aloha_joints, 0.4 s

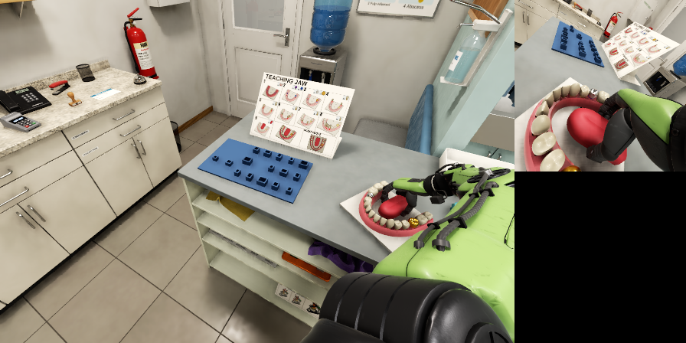R joints -53 79 36 48 90, 187 -747 43, 0 4 -100, 98 -22 -1, 52, tips 15 11 124, 24 78 125, 7 79 126, -10 43 56. Torso joints 781. Base. Head -42 42. Camera 112 -57 663, 55 -50 -67, -67 -74 0
[-0.923, 1.375, 0.622, 0.846, 1.574, 0.54, 0.015, 0.011, 0.124, 0.024, 0.078, 0.125, 0.007, 0.079, 0.126, -0.010, 0.043, 0.056, 0.781, 0.000, 0.000, 0.000, -0.732, 0.732]

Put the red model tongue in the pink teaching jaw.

[-0.914, 1.362, 0.658, 0.778, 1.532, 0.39, 0.017, 0.039, 0.119, 0.023, 0.064, 0.123, 0.006, 0.065, 0.122, -0.010, 0.043, 0.056, 0.781, 0.000, 0.000, 0.000, -0.732, 0.732]
